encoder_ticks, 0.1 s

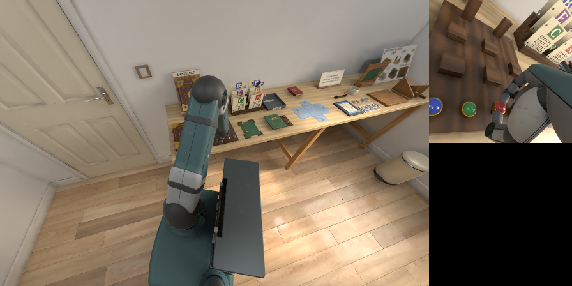R joints 100 40 117 -15 0, -21 -526 25, 0 0 -100, -17 -98 0, 6, tips 18 31 106, 18 61 108, 7 44 64. Torso joints 679. Base. Head -82 52. Camera -50 98 774, 9 -61 -79, -99 -14 0
3190,2508,3382,1882,2043,6,18,31,106,18,61,108,7,44,64,679,0,0,2048,1116,2639

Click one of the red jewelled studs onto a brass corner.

3187,2448,3392,1932,2045,0,19,40,102,20,50,103,7,44,64,679,0,0,2048,1117,2638
